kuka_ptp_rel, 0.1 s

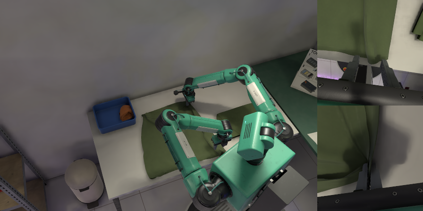R joints 96 26 -130 71 -70 56 -36, 705 -241 23, 1 0 -100, 95 -30 1, 3. L joints 98 -11 -114 111 -91 64 -78, 308 -142 81, 0 1 -100, -33 -95 -1, 44. Torso joints 647. Base. Camera -135 666 1650, 47 -36 -80, -62 -78 -1

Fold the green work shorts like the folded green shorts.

R: GRIP(2.3)
L: PTP_REL {A1 -0.05, A2 -0.06, A3 -0.04, A4 -0.06, A5 -0.02, A6 -0.01, A7 0.01}
